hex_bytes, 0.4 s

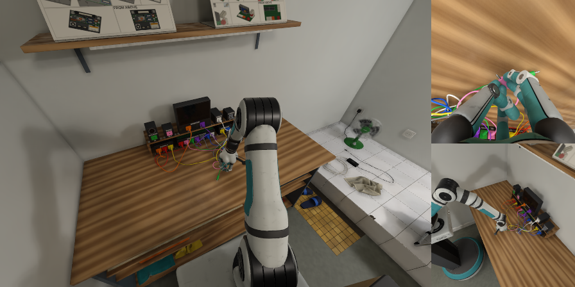R 59 792 640, -16 99 0, -99 -16 -5, 23, tips 0 28 99, 13 -4 147, 9 12 148, -11 11 147, -13 -5 147. Base. Camera 835, 0 68 73, 100 0 0

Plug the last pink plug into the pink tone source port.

9398587D5809723D44F43800800800800800800800800800800800800800800800800800800
